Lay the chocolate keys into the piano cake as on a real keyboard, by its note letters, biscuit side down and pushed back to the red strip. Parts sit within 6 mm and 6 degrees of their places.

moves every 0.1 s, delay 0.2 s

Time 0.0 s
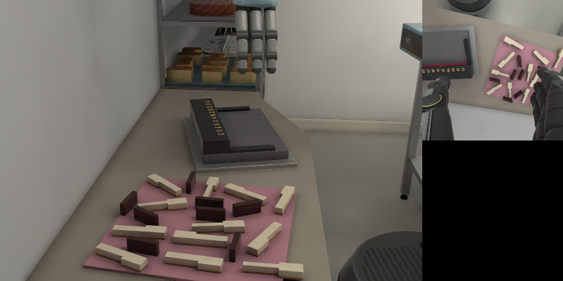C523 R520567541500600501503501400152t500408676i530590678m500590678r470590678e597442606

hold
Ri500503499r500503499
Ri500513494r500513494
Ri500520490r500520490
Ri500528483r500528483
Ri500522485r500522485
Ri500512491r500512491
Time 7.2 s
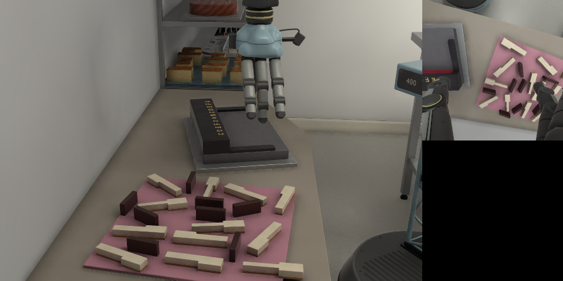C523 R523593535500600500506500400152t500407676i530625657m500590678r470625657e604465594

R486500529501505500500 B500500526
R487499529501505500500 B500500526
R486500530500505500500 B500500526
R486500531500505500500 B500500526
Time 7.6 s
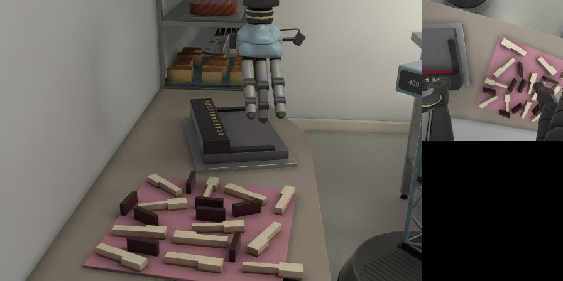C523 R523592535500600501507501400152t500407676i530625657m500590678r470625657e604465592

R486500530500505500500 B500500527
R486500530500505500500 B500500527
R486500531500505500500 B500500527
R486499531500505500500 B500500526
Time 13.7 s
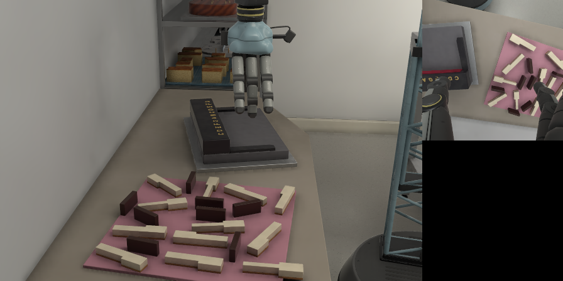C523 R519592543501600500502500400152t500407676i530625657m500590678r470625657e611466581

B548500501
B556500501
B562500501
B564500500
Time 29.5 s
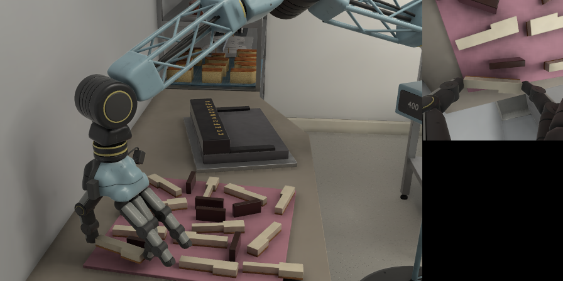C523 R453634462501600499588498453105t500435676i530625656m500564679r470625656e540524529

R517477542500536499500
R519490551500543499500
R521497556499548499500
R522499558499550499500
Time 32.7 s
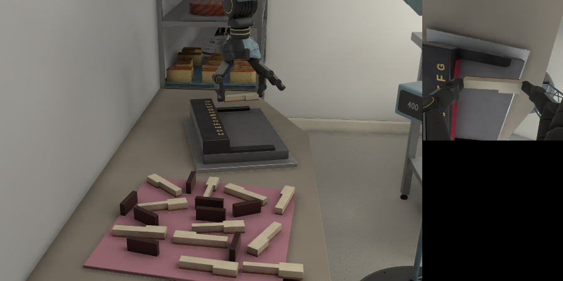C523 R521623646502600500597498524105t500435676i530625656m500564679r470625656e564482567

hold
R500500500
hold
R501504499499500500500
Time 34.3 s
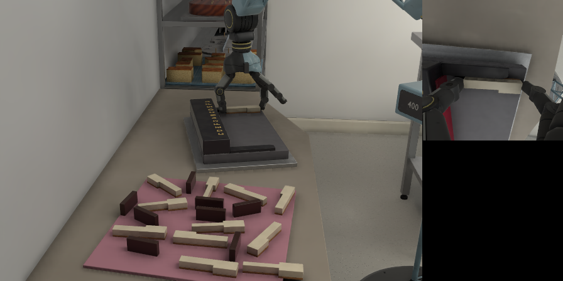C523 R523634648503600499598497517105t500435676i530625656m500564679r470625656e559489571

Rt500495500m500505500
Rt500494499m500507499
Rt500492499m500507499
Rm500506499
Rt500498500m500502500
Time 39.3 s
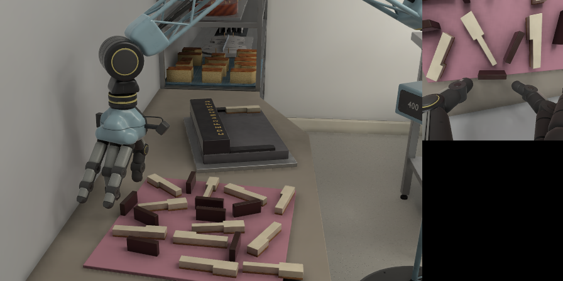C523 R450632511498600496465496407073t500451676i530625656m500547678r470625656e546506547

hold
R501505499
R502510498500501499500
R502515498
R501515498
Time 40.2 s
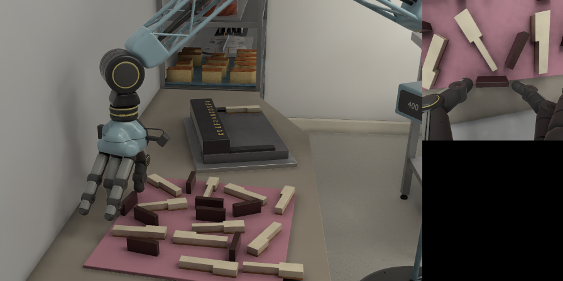C523 R450639510499600496464496407073t500451676i530625656m500547678r470625656e544510546

hold
hold
Rt500506500i500501499m500495500r500501499
hold
Rt500506500m500495500
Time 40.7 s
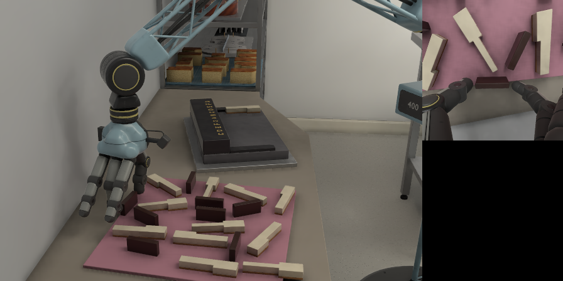C523 R450639510499600496464496407071t500452676i530625656m500546678r470625656e544510546

Rm500495500
Rm500495500
Rt500502500m500495500
Rt500503500
Rt500505499
Rt500506499
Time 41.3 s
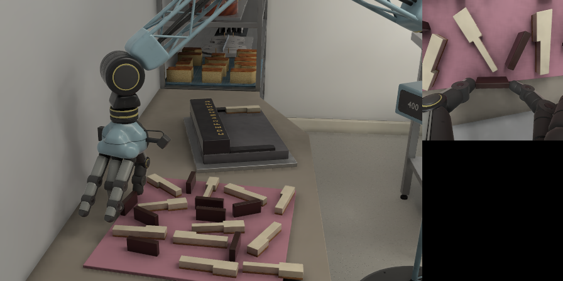C523 R450639510499600496464496407061t500456676i530626655m500541678r470626655e544510546

Rt500507499
hold
hold
R500493500
R500485501
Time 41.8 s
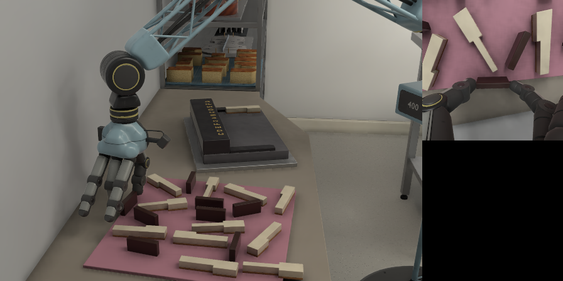C523 R450639510499600496464496407060t500458676i530626655m500542679r470626655e544510546

R502471503500502501500
R504462506500506500500
R508457515500514500500
R513463525500523499500
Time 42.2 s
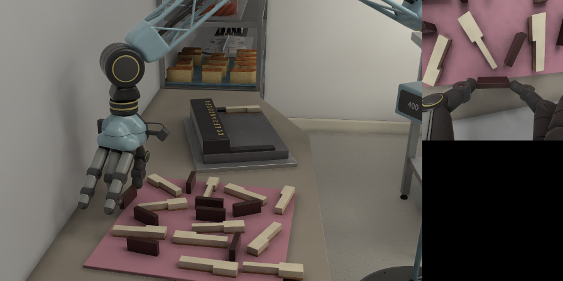C523 R451633511499600496463496407060t500459676i530626655m500542679r470626655e546506547

R519475537500534499500
R524487546500543499500
R527496552500548500500
R529498554500550500500
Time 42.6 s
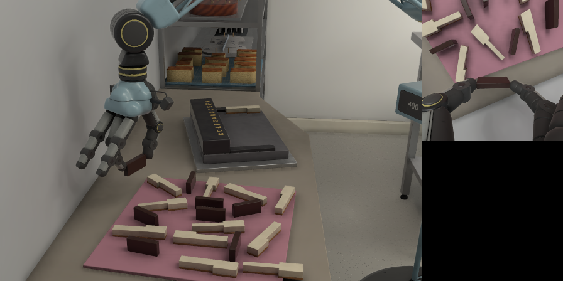C523 R457618523497600497429496430060t500459676i530626655m500542679r470626655e557489550

R529499555500550499500
R529500555500550499500
R528500555500551499500
R529500555501551499500
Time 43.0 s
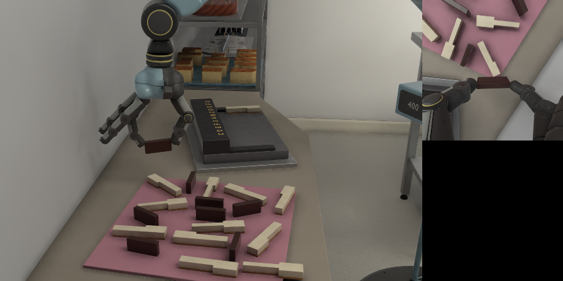C523 R469617546495600499400495495060t500459676i530626655m500542679r470626655e566479551

R529500555501551499500
R528500555501550499500
R528499555500550500500
R529500555500550500500
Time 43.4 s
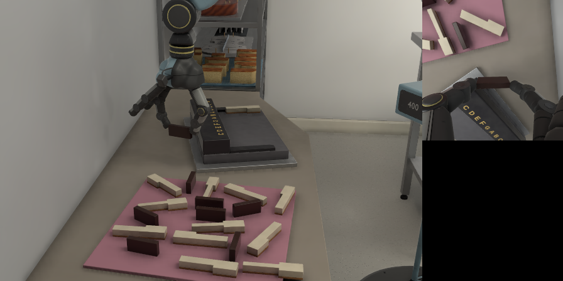C523 R481617569497600502424496565060t500459676i530626655m500542679r470626655e571475550

R529500556501551499500
R528500555501551499500
R528500555501550499500
R528500556500550500500e495504509
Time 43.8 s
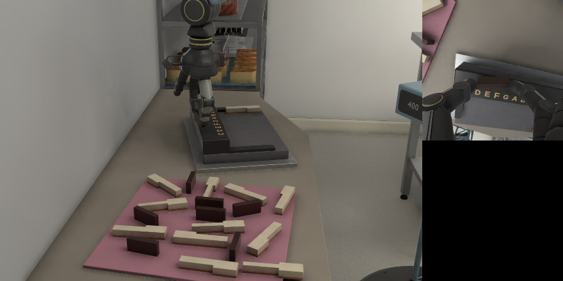C523 R491617590499600503479496598060t500459676i530626655m500542679r470626655e573474551

R528500556500551500500e494505510
R529501555501551499500e491508510
R529502554501550499500e488511510
R527504553501548499500
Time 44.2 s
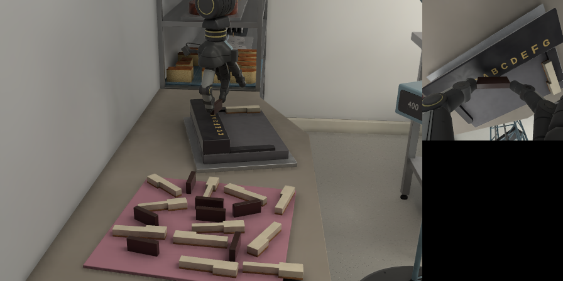C523 R504617616502600503559497580060t500459676i530626655m500542679r470626655e570476556

R524509547500542500500
R519513538500534500500
R514512526501523500500
R508508516501514499500
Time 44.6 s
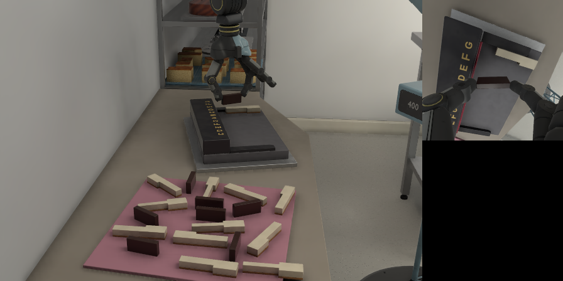C523 R515620637504600500596496527060t500459676i530626655m500542679r470626655e564482561

R504503507501507500500
hold
hold
hold
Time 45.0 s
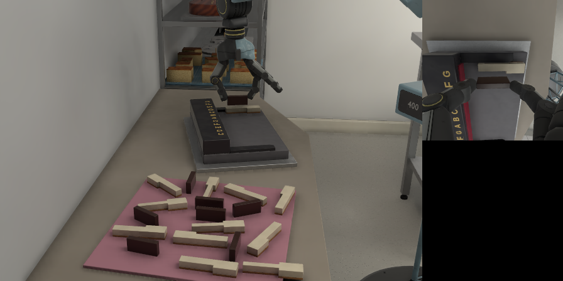C523 R518623643504600500600496508060t500459676i530626655m500543679r470626655e562484563

hold
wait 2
R500500499
hold
hold
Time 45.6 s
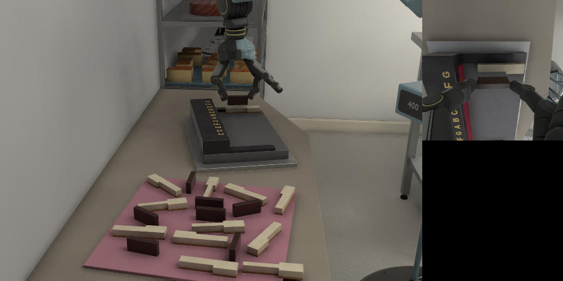C523 R518623643504600501600496508060t500459676i530626655m500543679r470626655e562484563

hold
R499504500499500499500
R498509500499500498500
R498514500
R499514499
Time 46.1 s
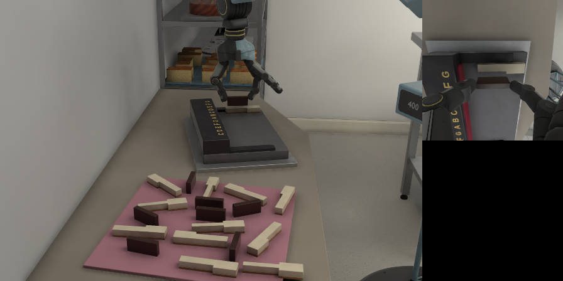C523 R518625643505600500600495508060t500459676i530626655m500543679r470626655e560486563

R501512500
R500510500
R500506499
R500503499
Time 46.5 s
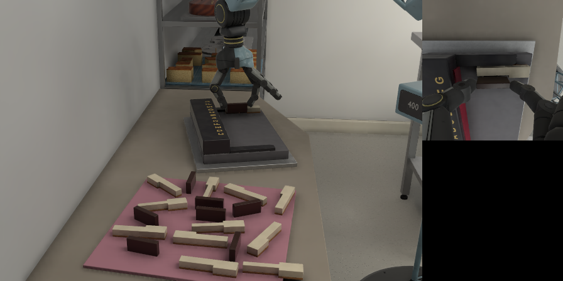C523 R518630643506600500599494508060t500459676i530626655m500542679r470626655e558489564

hold
hold
hold
Rt500491500m500505500
Rt500490500m500507500
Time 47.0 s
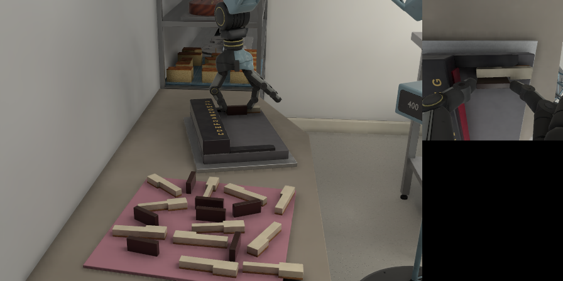C523 R518631643506600500599494508060t500459676i530626655m500543679r470626655e558489565

Rt500489500m500507500
Rm500504500
Rt500499500m500501500
Rt500502500
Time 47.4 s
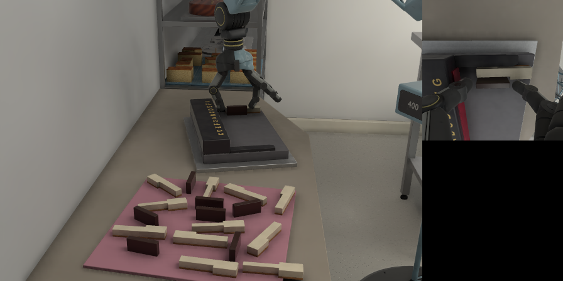C523 R518631643506600500599494508076t500450676i530626655m500549679r470626655e558489565

Rt500503500
Rm500499499
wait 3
R500494500t500496500i500498501m500503500r500498501
R500486500500499500500t500492500m500507500
R499477497500498500500t500489500i500499501m500510500r500499501
R497474493500496500500t500488500m500511500
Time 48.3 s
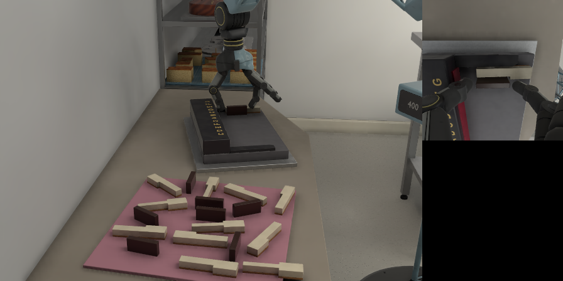C523 R518630643506600500599494508075t500450676i530626656m500548678r470626656e558489564

R493480484500491500500t500488500m500511500
R488489473500484500500t500488500m500512500
R481496458500476500500t500491500
R475499448500470500500
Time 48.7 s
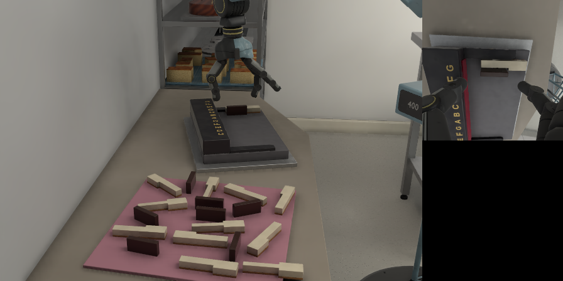C523 R516621640505600500599495515099t500438676i530625657m500560678r470625657e562483561

R473500442500466500500
R472500439500464500500
R472500438499464501500
R472500438499464501500
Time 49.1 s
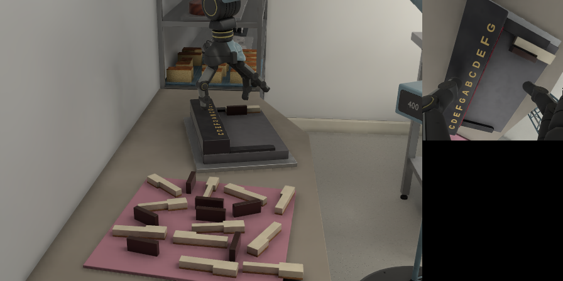C523 R507620619505600503584494554115t500430676i530625657m500569678r470625657e566479552

R472500439499464501500
R472499438499464500500
R472500439499465500500
R472501439499464501500
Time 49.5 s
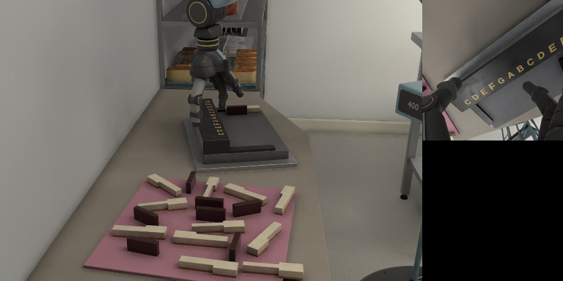C523 R495620593502600504545495589116t500430676i530625657m500569678r470625657e569477544

R472502439499464501500
R472504438499464500500
R472510439499465500500
R473516442499466500500
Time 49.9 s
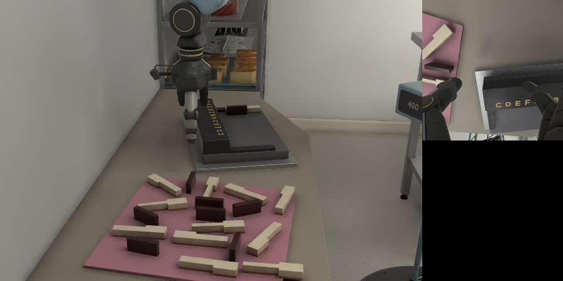C523 R484620568500600504493496600116t500429676i530625657m500569678r470625657e569478538

R477521449499470500500
R481522458499476501500
R487518471498484501500
R492511483499490501500
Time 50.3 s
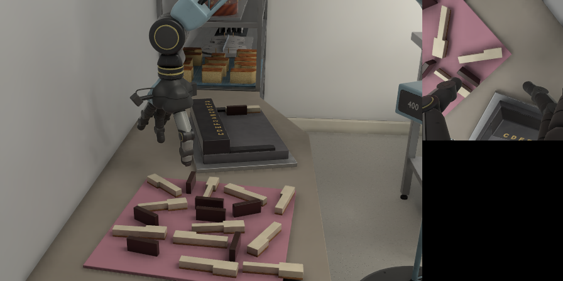C523 R473626543499600503446497584116t500429676i530625657m500569678r470625657e563485533

R496505493
hold
R500500501499500500500
hold
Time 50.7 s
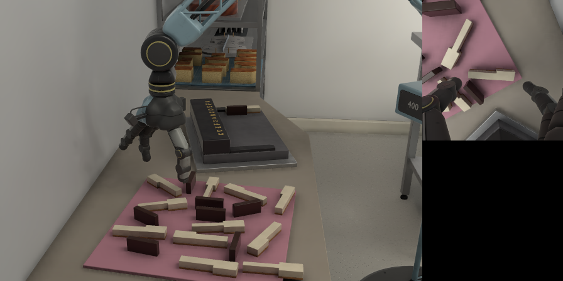C523 R469632534498600502432497574116t500429676i530625657m500569678r470625657e559490531

hold
R501507499
R501514499
R500521499
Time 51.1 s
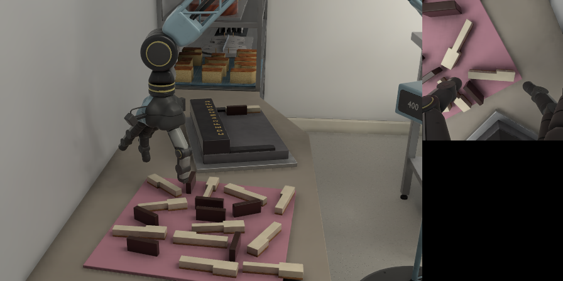C523 R469632534498600502432498573116t500429676i530625657m500569678r470625657e559490532

R500521500
R501517500
R500511500
R500505500
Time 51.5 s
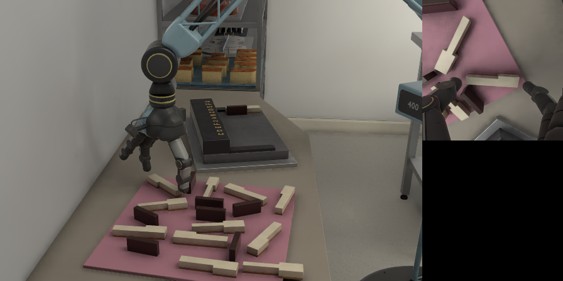C523 R469639534499600502432498574116t500429676i530625657m500569678r470625657e556494531

hold
hold
hold
Rt500505500i500502498m500493501r500502498
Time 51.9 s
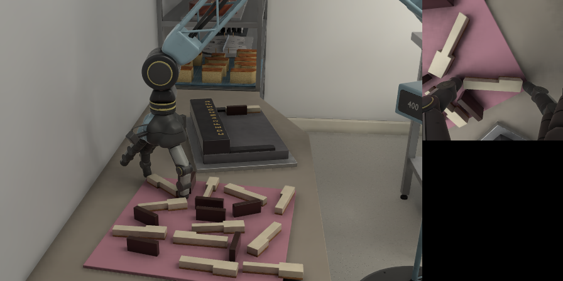C523 R469642534498600502432498574116t500429676i530625657m500569678r470625657e555495531

hold
Rt500505500m500493501
Rt500505500m500493501
Rt500506500m500493500
Rt500507500
Rt500508500
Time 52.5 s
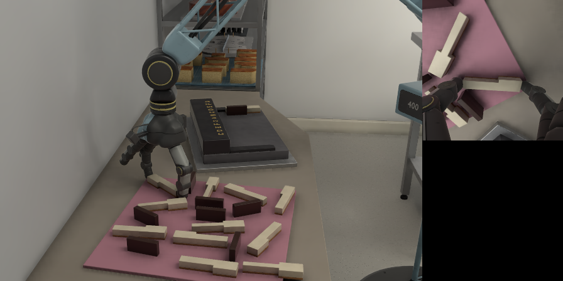C523 R469642534498600502432498574106t500433676i530626655m500563679r470626655e555495531

Rt500509501
Rt500511501m500493501
hold
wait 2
R500494500
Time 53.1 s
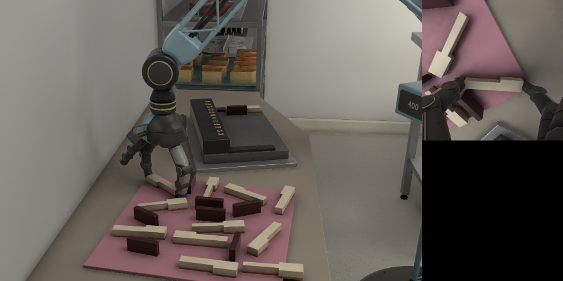C523 R469642534498600502432498574105t500438676i530627655m500566679r470627655e555495531

R500485501500501500500
R501471503500502500500
R503461506500504500500
R509458515500509500500
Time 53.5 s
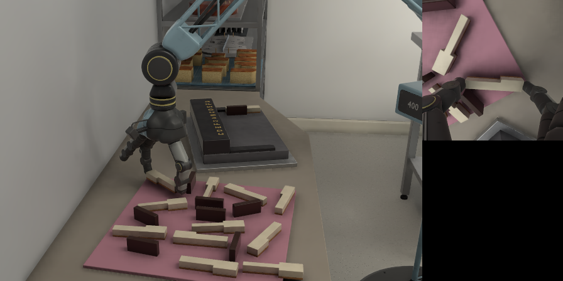C523 R469636535498600502433498575105t500438677i530627655m500566679r470627655e558492532

R515462527500516500500
R521474540500523500500
R526486550500529499500
R530495556500533499500
